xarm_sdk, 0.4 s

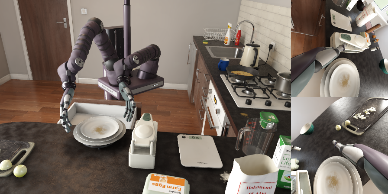R 543 -671 266, 79 31 -52, 2 -87 -49, 15, tips 77 100 97, 31 125 135, 6 134 144, -20 125 137, -45 106 117. L 589 -508 278, 32 -87 -37, -65 -49 58, 15, tips 77 -100 97, 31 -125 135, 6 -133 143, -20 -126 137, -45 -106 117. Camera 1437 -1047 816, -69 58 -43, 64 77 3
right.set_servo_cartesian([543.2, -671.5, 266.5, -136.7, -44.2, -32.2])
right.set_gripper_position(111)
right.move_thumb(77.0, 99.5, 97.2)
right.move_index(31.3, 125.0, 135.3)
right.move_middle(6.2, 133.8, 144.1)
right.move_ring(-19.8, 125.4, 137.5)
right.move_little(-44.8, 106.4, 117.0)
left.set_servo_cartesian([588.6, -508.3, 278.5, 122.6, -46.1, -4.3])
left.set_gripper_position(109)
left.move_thumb(76.6, -99.6, 97.2)
left.move_index(30.9, -125.1, 134.9)
left.move_middle(5.8, -133.5, 143.3)
left.move_ring(-20.0, -126.3, 136.7)
left.move_little(-44.9, -106.0, 117.3)

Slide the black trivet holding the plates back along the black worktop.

right.set_servo_cartesian([509.8, -659.4, 269.7, -128.3, -46.0, -51.0])
right.set_gripper_position(107)
right.move_thumb(76.9, 99.5, 97.3)
right.move_index(31.4, 124.7, 135.4)
right.move_middle(6.1, 133.1, 144.0)
right.move_ring(-19.6, 125.2, 137.0)
right.move_little(-44.7, 105.9, 117.6)
left.set_servo_cartesian([543.6, -469.9, 270.4, 135.8, -45.5, -30.6])
left.set_gripper_position(108)
left.move_index(31.0, -125.0, 135.6)
left.move_middle(5.7, -133.5, 143.3)
left.move_ring(-20.0, -125.5, 136.4)
left.move_little(-44.8, -105.8, 117.3)
